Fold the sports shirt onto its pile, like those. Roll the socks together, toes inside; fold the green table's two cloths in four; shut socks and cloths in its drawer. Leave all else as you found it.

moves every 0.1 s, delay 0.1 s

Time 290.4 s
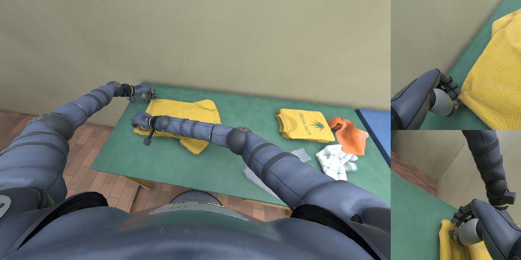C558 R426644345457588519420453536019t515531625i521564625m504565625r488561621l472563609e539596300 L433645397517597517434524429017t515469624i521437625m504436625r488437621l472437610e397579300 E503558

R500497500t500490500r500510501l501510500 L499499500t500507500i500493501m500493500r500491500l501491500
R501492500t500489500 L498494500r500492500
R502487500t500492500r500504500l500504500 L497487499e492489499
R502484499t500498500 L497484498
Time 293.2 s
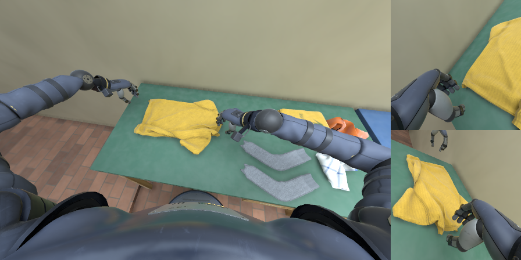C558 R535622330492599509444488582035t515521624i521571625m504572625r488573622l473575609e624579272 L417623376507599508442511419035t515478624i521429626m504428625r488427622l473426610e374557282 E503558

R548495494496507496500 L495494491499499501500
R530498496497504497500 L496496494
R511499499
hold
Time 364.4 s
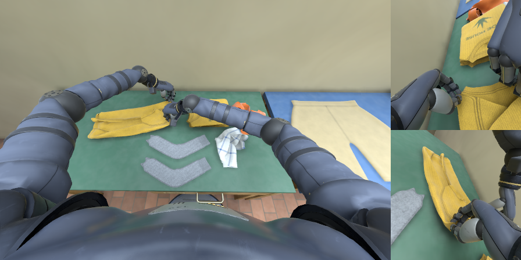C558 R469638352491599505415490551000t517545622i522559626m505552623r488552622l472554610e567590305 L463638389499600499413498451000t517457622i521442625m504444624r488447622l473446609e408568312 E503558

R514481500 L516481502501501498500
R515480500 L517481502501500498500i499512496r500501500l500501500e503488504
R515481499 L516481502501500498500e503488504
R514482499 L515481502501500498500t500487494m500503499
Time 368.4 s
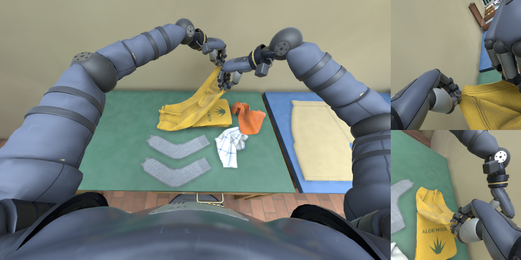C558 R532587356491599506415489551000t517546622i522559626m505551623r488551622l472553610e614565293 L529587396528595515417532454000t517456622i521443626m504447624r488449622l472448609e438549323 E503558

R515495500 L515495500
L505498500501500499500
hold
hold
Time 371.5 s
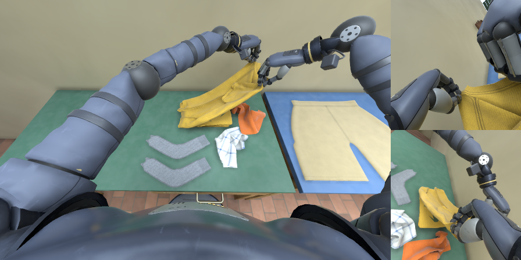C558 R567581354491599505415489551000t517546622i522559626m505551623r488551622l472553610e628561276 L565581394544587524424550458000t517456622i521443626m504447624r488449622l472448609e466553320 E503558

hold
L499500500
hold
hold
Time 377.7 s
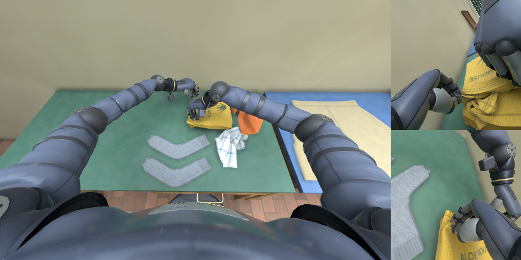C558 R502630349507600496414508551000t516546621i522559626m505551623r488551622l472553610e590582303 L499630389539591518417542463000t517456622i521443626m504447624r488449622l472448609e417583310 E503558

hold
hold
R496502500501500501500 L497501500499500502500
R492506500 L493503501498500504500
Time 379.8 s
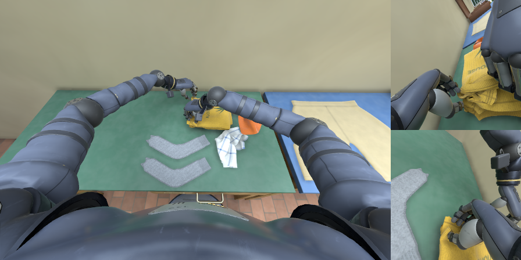C558 R497633350501600499414502552024t515525624i521564625m504565625r488565622l472567610e588586302 L495632389526596512412528461021t515472625i521436625m504436625r488435622l472433609e417576313 E503558

R494500499 L495499501499500503500
R490500499t501498500 L491499501499500502500
R488500499t501506500i500499500m501499500r500494500l501494500 L487500501499500502500
R487500500t501515498i500495499m501497499 L486501501499500503500
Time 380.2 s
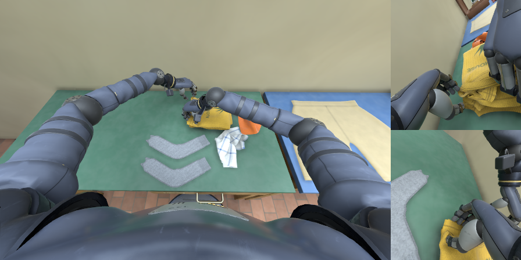C558 R495633350500600500414500552035t515518624i521568625m504568625r488569622l472571610e587586302 L492631389522597510411524461027t515474624i521432625m504432625r488431621l472429609e416574313 E503558

R487500499t500503500i500501500m500499500r500499500l500499500 L488501501498500503500
R488500499t500508498i500496499m500497499r500497500l500497500 L488500501498500503500
R488500499t500510498i500494499m500496500r500497500l500497500 L488500501499500503500
R489498499t499499501i500502501m500502501r500504500l500504500 L488498501
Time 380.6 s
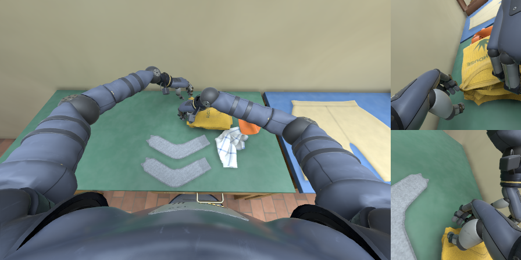C558 R489633349500600500414500552025t516527624i521566625m504566625r488565622l472567610e583587304 L487632390518598508411520460028t515475624i521432625m504432625r488431621l472429609e415573313 E503558

R491489497 L487491499499500501500
R494480494 L485483497
R495475492m500502500 L485478497
R498475491t500498500i500501500r500501500 L484479495t500501500m500499500r500499500l500499500
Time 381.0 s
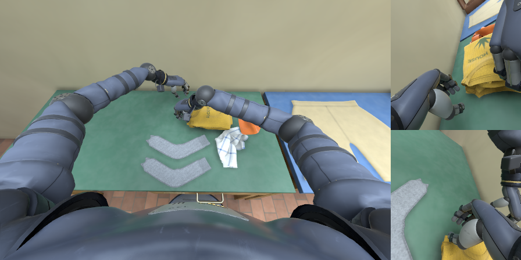C558 R486629348500600500414500552026t515527624i521567626m504568626r488568622l472570610e580586305 L481628389516598507410518460028t515475624i521432625m504432625r488431621l472429609e411571312 E503558

R513480486500502501500r500501500 L478483490500498501500e475486490
R530486480500505501500i500501500m500501500r500501500l500501500 L470488483499496502500i500499500m500499500r500499500e467485484
R539489476500506501500i500501500r500501500 L466489480499494502500e464487479
R539488476501506501500t501499500i500502500m500501500r500501500l500502500 L466490479499494501500t500501500i500498500m500499500r500499500l500499500e466489477
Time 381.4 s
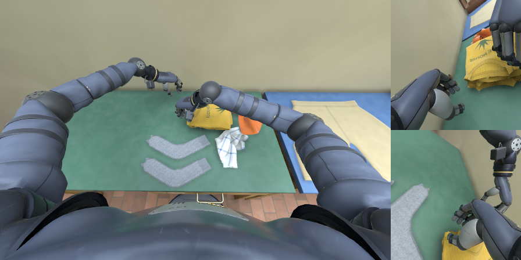C558 R491621342499600500416499555029t514525624i521568626m504569626r487569622l472571610e587583303 L471621385515599507411516457029t515475624i521432625m504431625r488431621l472428609e401565307 E503558

R539488476501505501500 L465490480499494501500
R538489477500505500500t500498500m500501500r500501500e539491478 L464490481498495502500t500502500m500499500r500499500l500498500
R538489477500506500500 L464490481498495502500m500499500r500499500l500499500
R539488477500506501500i500501500m500502500r500501500l500501500 L465491480498494502500i500499500m500499500r500499500l500499500
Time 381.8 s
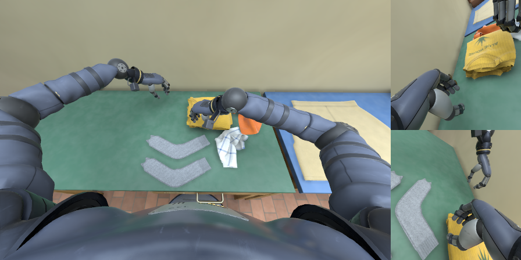C558 R507616332498600502421497561031t515524624i521570626m504570626r487570622l472573610e604581295 L456617377512599507415514449031t515476624i521430625m504430625r488430621l472428609e387561297 E503558

R539488476500506501500t500499500m500501500r500501500 L465491480499494502500m500499500r500499500
R539489476500506501500t500499500i500501500m500501500r500502500l500502500 L466490480499494502500t500501500i500499500m500499500r500499500l500499500
R538489476500506500500r500501500 L465490481499494501500m500499500r500499500
R536490478500505500500 L467490482499495501500
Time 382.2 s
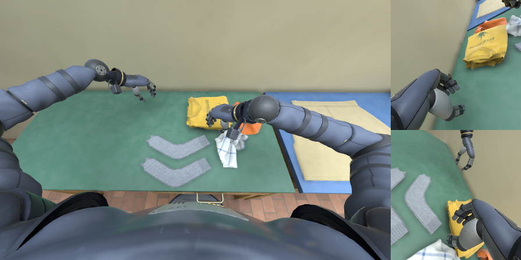C558 R524611322496600504427495568034t515523624i521571626m504571626r487572622l472574610e620577281 L441613368508599506420510441033t515477624i521429625m504429625r488428622l472427609e376557285 E503558

R522493486 L479494488499497501500
hold
hold
R500501503
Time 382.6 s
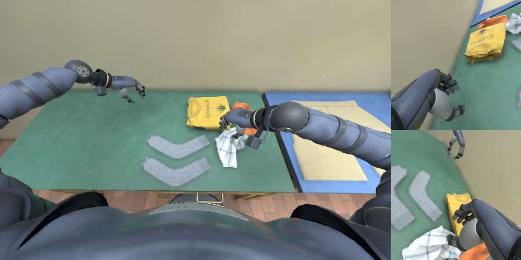C558 R534608316496600504430494572034t515522624i521571626m504571626r487572622l472575610e628572271 L432610363507600506423509437034t514478624i521429625m504428625r488428622l472426609e372555278 E503558

hold
hold
L500499499
hold
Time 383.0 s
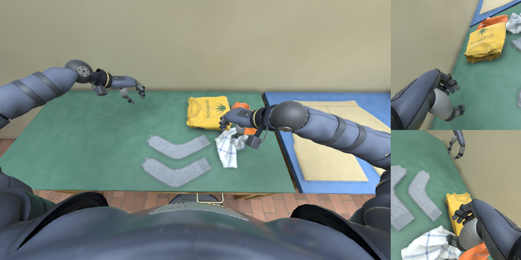C558 R534608316497600504430495572034t515522624i521571626m504571626r487572622l472575610e628572271 L432610363507600506423509437034t514478624i521429625m504428625r488428622l472426609e372555278 E503558

hold
R500501500
Le500494501
Re501494498 Le500492501
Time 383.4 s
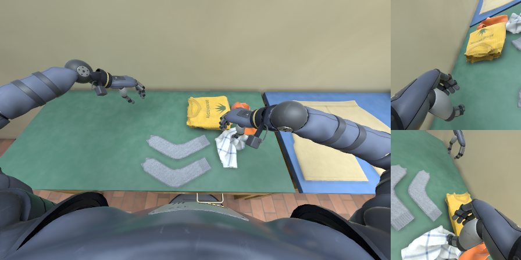C558 R534608316497600504430495572034t515522624i521571626m504571626r487572622l472575610e628572271 L432610363507600506423509437034t514478624i521429625m504428625r488428622l472426609e372555278 E503558

Re501492497 L500500500e501492501
Re500492497 Le501492501
Re500492496 Le501490502
R500501500e500490496 Le502488502
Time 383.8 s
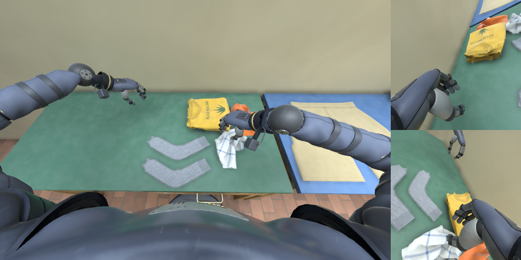C558 R534612316497600504430495572034t515522624i521571626m504571626r487572622l472575610e628573270 L432614363507600506423509437034t514478624i521429625m504428625r488428622l472426609e372555278 E503558

Re499488495 Le502487502
Re499487495 Le502487502
Re499487495 Le502486503
Re499488496 L499501500e503486503
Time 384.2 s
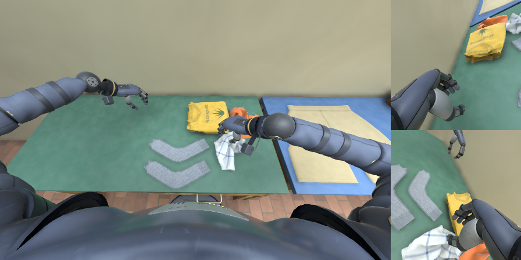C558 R534620316497600504430495572034t515522624i521571626m504571626r487572622l472575610e628576268 L432622363507600506422509437034t514478624i521429625m504428625r488428622l472426609e373558279 E503558

Re499488496 Le503487503
Re498488496 Le503487503
R500499500e498487496 Le503487503
Re498488496 Le503488503
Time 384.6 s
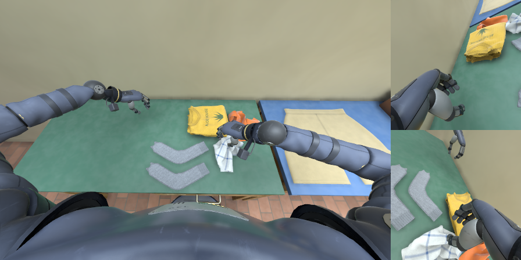C558 R534629316497600504430495572034t515522624i521571626m504571626r487572622l472575610e627579267 L432631363507600506422509437034t514478624i521429625m504428625r488428622l472426609e374561280 E503558

Re498490497 L500499500e503490503
Re499492498 Le502492502
Re499493498 Le502494501
R500499500
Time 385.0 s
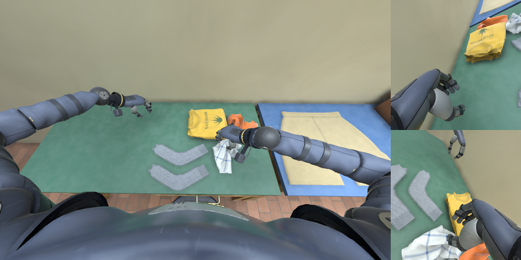C558 R534636316497600504430495572034t515522624i521571626m504571626r487572622l472575610e626582266 L432638363507600506422509438034t514478624i521429625m504428625r488428622l472426609e375564282 E503558

hold
hold
hold
hold
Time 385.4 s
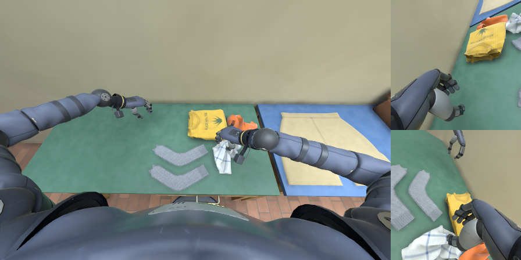C558 R534637316497600504430495572034t515522624i521571626m504571626r487572622l472575610e626583265 L432640363507600506422509438034t514478624i521429625m504428625r488428622l472426609e375565282 E503558

R495505502500494500500 L503505490500506500500
R490512504500488501500 L506512480500511500500
R487515506500485501500 L507516476499513501500
R487515506501485501500 L507515477499514501500
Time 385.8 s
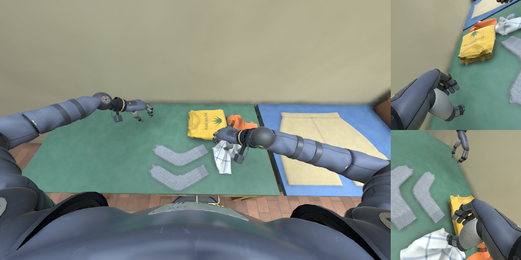C558 R531641317496600503423495563034t515522624i521571626m504571626r487572622l472575610e625583267 L433643358507600505416509446034t514478624i521429625m504428625r488428622l472426609e375566281 E503558

R487515506501484500500 L508515477500514500500
R488515505500484500500 L508516477500514500500
R488515505500485501500 L507516477500514500500e501504499
R488515505500485501500 L508515477499513500500
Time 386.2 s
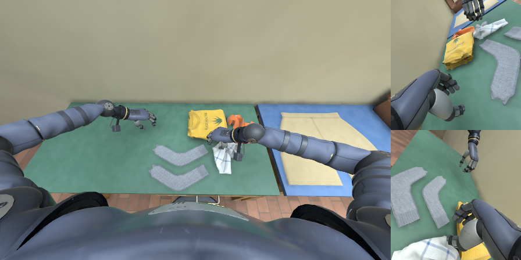C558 R525647320495600503410494543034t515522624i521571626m504571626r487572622l472575610e621584274 L437650348507600503407508464034t514478624i521429625m504428625r488428622l472426609e375569279 E503558

R488515505500484500500 L508515477499513501500
R488515506500484500500e485499520 L508515476500514501500
R488515506500485501500e484500519 L507515476500514500500
R488515505501486501500 L507515478499513500500
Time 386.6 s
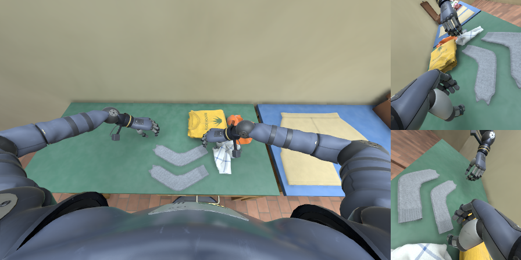C558 R520655322494600501403494522034t515522624i521571626m504571626r487572622l472575610e615585282 L440657338507600501402507484034t514478624i521429625m504428625r488428622l472426609e376571278 E503558

R491516504501489500500 L506515484499509500500
R495518503500493500500 L504515491500506500500
R497519502500496500500 L503515494500504500500
R497519502500497500500 L503515494500504500500
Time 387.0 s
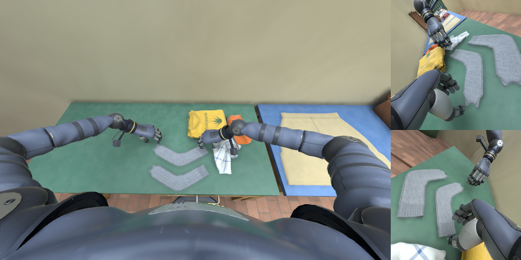C558 R517662324493600500401493508034t515522624i521571626m504571626r487572622l472575610e609587287 L442663332507600500400507496034t514478624i521429625m504428625r488428622l472426609e377575279 E503558

R497518503500496500500 L502515494500504500500
R497517503500496500500 L502514494500504500500
R499511502 L501508497
hold
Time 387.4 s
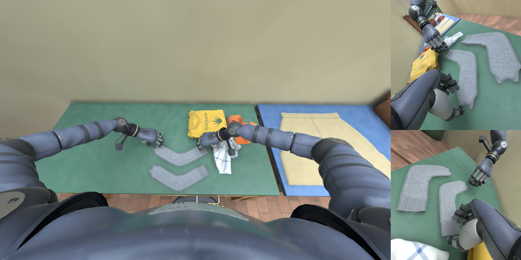C558 R515669325493600500400493502034t515522624i521571626m504571626r487572622l472575610e604592287 L443669329507600499400507502034t514478624i521429625m504428625r488428622l472426609e379579279 E503558

L500500500
hold
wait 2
R499500500 L500500501
L499500501
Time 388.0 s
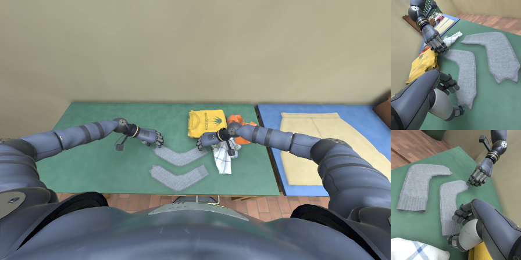C558 R516670325493600500400493503034t515522624i521571626m504571626r487572622l472575610e604592287 L443670329507600499400507502034t514478624i521429625m504428625r488428622l472426609e379579280 E503558

hold
L500500500
hold
hold
R500506501 L501506500
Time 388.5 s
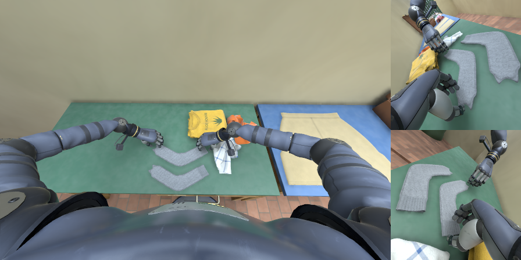C558 R515670325493600500400493503034t515522624i521571626m504571626r487572622l472575610e604592287 L443670330507600500400507502034t514478624i521429625m504428625r488428622l472426609e379579280 E503558

R500512501 L501512501
R499515500 L501515501
R499513501 L501514501
R500509501 L501509501
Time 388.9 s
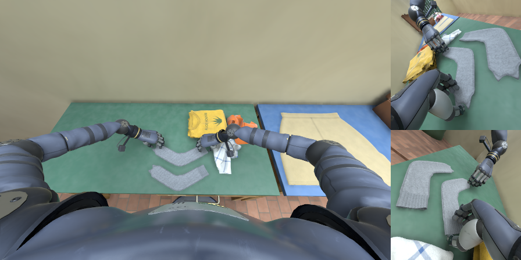C558 R515675325493600500400493503034t515522624i521571626m504571626r487572622l472575610e602594287 L443675330507600499400507502034t514478624i521429625m504428625r488428622l472426609e381582280 E503558

R500505500 L501504500
R500503500 L500503500
R500502500 L500503500
R500501500
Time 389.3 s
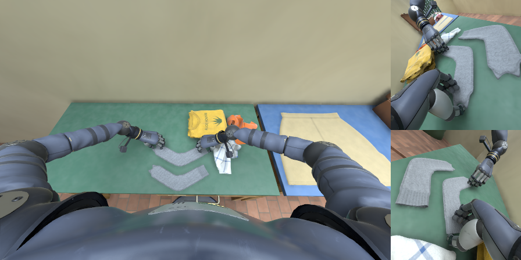C558 R515677326493600500400493503034t515522624i521571626m504571626r487572622l472575610e600596287 L443677330507600500400507502034t515478624i521429625m504428625r488428622l472426609e383584281 E503558

Lt500501500
Rt500501500i500499500m500499500r500496500l500497500 Lt500499500i500502500m500502500r500502500l500502500
Rt501506499i500496499m500498499r500493500l500492500 Lt500495499r500506500l500506500
Rt501511498i500494499m500497499 Lt501488498i500505499m500503499
Rt501513498i499493499m500496499 L500502499500500500500t502481495i500508498m500505498
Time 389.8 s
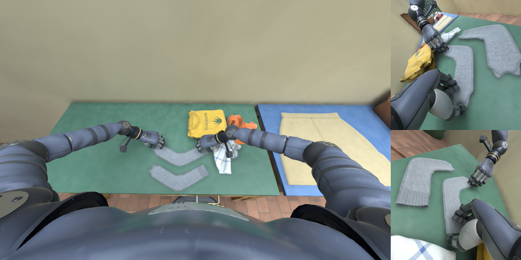C558 R515677326493600500400493503033t515523624i521570625m504571625r487569622l472572610e600596287 L443677331507600500400507502032t515477624i521430625m504430625r488430622l472428609e383584281 E503558

Rt500508498r500498500 Lt500502501i500499501m501500500r500497500l500497500
R500500500t500502500i500498500r500497500l500498500 Lt499509502i500497501m500499501
Rm500498500l500497500 Lt499510503r500499500l500499500
Rt500497501i500501500m500499500r500499500l500499500 Li500501500m500501500
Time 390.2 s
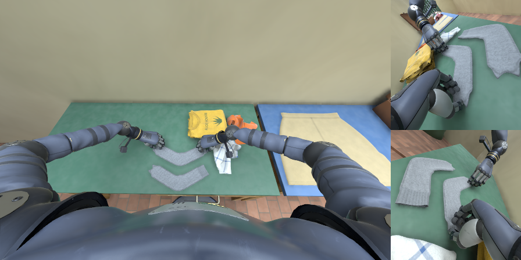C558 R515677325493600500400493503016t516534622i520564625m504567624r487565622l472567610e600596287 L444677330507600500400507502022t516469623i521432625m504431625r488431622l472429609e383584281 E503558

Rt499495502i500501501m500499501r500502500l500502500 Lt500501501i500504500m500504500r500504500l500504500
Rt500501500i500499500r500498500l500499500 Lt500497500i500502500m500502500r500505500l500505500
Rt500508498i500495499m500499499 Lt501489498i500505499m500503499r500505500l501505500
Rt501510497i500494498m500497499r500496500l500496500 Lt501482494i500509497m500505498r500505500l501504500
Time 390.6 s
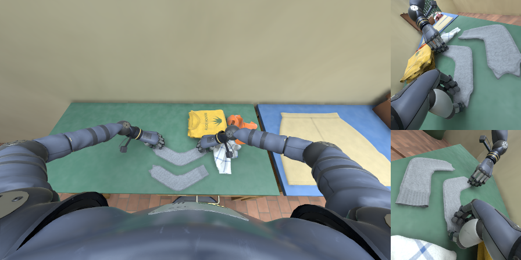C558 R515677325493600500400493503019t515531624i521565625m504566625r487564622l472566610e600596287 L443677330507600500400507502022t516471624i521434625m504434625r488434622l472432609e383584281 E503558

Rt501508498i500495499 L500501500t501487496i500506498m500504498r500503500
Rt501510497i500494499m500497500 Lt501488495i500507498m500505499r500502500l500502500
Rt501509497i500495499m500497499
Rt501509497i500494498m500496499r500498500l501498500 Lr500501500l500502500
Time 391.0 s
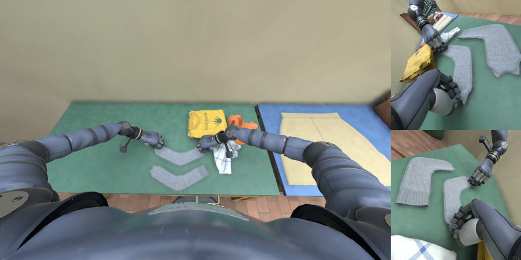C558 R515677325493600500400493503004t516542621i521558624m504563624r487560622l472562610e600596287 L443677330507600500400507502001t517455619i521441623m504438623r488438622l473436609e383584281 E503558

Rt501508497i500494498 Lt500496500i500503500m500502500r500502500l500502500
Rt501509497i499493498m500497500r500498500l500498500 Lt500496500i500504500m500502500l500502500
Rm500498500r500498500l500498500 Lt500496499i499505499m500502500r500503500l500502500
Rt501509497i499492498m500498500 Lt501494498i499507498m500503499r500503500l500503500
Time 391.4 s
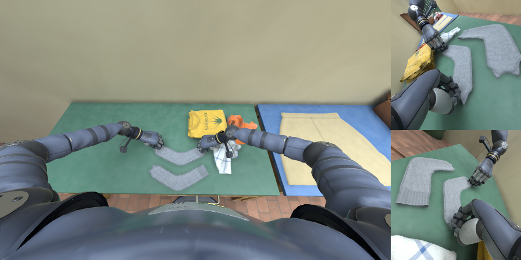C558 R515677325493600500400493503000t516544621i521558624m504559623r487558622l473560610e600596287 L443677330507600500400507502000t516452619i521442624m504441623r488440622l473439609e383584281 E503558

Rt501510496i500491497m500498499r500498500l500498500 Lm500503500r500503500l500503500
Rm500498499r500498500l500498500
Rt501511496i500490497m500498500 Lt501494498i500507498m500502500r500502500l500502500
hold
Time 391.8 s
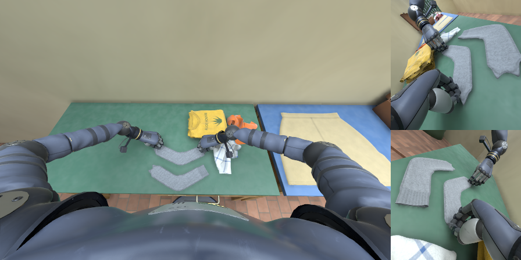C558 R515677325493600500400493503000t516545621i521558625m504557623r487556622l472558610e600596287 L443677330507600500400507502000t516451619i520443624m504444624r488444622l472442609e383584281 E503558

Rr500499500l500499500 Li500508497m500502499r500502500
Rt501511495i499489496m500498499r500498500l500498500 Lt501493497i500509497l500501500
Rt501512495i499488496 Lm500502500l500501500
Rm500498499
Lr500501500l500501500
Rm500498500 Lt501492497m500502499l500501500
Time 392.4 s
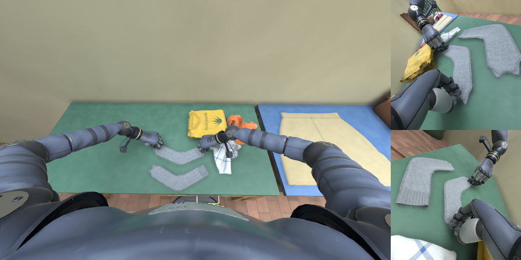C558 R515677325493600500400493503000t516545622i521558625m504556623r487554622l472556610e600596287 L443677330507600500400507502000t516451620i522443624m504445624r488446622l472444609e383584281 E503558

Rr500499500
R500497499l500499500 L500497499t499507505i499502501m500502502r500505500l500505500
R500491498t501513495i499488496e505493502 L500491498l500505500e496492501
R500486497e507490503 L500486497t500505503i499504500m500503501r500505500l500506500
R501485497m500498499 L500484497t500499501i500506500m500505500r500503500
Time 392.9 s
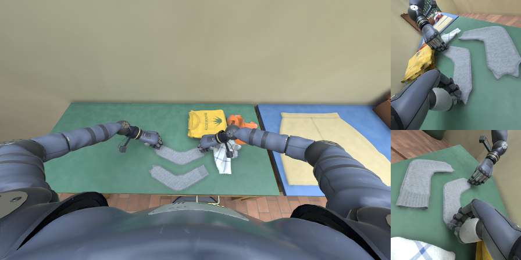C558 R515675325493600500400493503000t516545622i521558625m504555624r487553622l472555610e601595287 L443675330507600500400507502000t515456624i521444626m504447626r488450622l472449609e382583281 E503558

R500487497t501514494i499487495r500499500l500499500 L500487497t500496500i500506500m500506500r500502500
L500493499i500507499
R500498499 Lt500499499i500504499m500500499r500497500l501496500
L500500500t500499499i500502499
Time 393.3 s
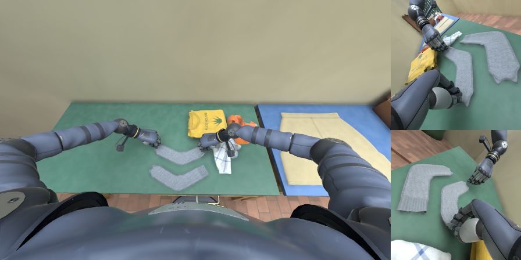C558 R515670324493600500400493503000t516545622i520558626m504555624r487552622l472554610e604592288 L443671329507600500400507502000t515458625i521448626m504451627r488453622l472451609e379579280 E503558

hold
Lt501497499i499502499
Lt501496499
L500500500
Lt501495499
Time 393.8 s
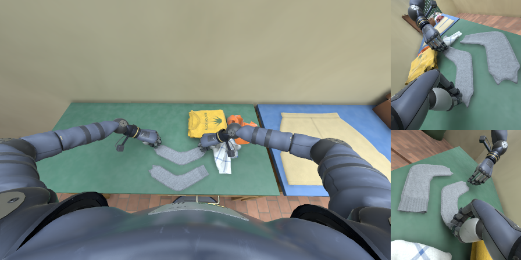C558 R515670324493600500400493503000t516545622i520558626m504555624r487552622l472554610e604592287 L443671329507600500400507502000t514460625i521450625m504450625r488449622l473447609e379579280 E503558

hold
hold
Lt501496499i501500500
Li501499500
hold
Lt501497499
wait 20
Li500498500
L501500500500501500500t500498499i500497501r500499500
L503501499500504500500t500501499i500494501m500497500r500496500l499497500
L505502499500506501500t500505499i501491501m500493500r500493500l500495500
L506502500500506501500t500509499i501489500m500490500r500492499l500491500
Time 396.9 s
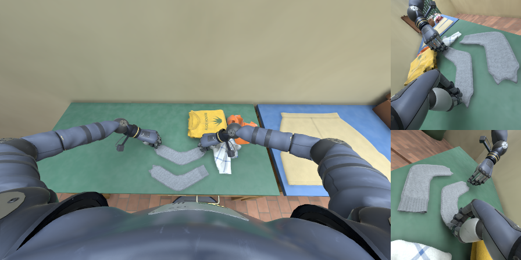C558 R515670324493600500400493503000t516545622i520558626m504555624r487552622l472554610e604592287 L444671329507600499400507504000t514460625i521449626m504449625r488448622l473447609e380580280 E503558

L506502499500506501500t501506500i500490501m500494500r500494500l500494500
L505502499500506501500t501508500i500489499m500492500r500492500l500493500
L505502499500506501500i499495499m500495500l500494500
L505502499500506500500t500507500i500494499m500493500r500493500l500492500
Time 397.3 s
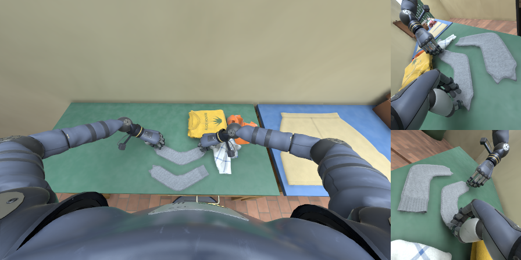C558 R515670324493600500400493503000t516545622i520558626m504555624r487552622l472554610e604592287 L446672328505600499401505513013t515467624i522438627m504440625r488440621l473438609e382581283 E503558

L505502499501506500500m500495500r500494500l500493500
L506501499501506501500t500506500i500494499m500494500r500494500l500493500
L506501499500506501500t500506500i500494499m500494500r500494500l500494500
L505502499500506501500t500506500i500494500m500494500r500494500l500494500
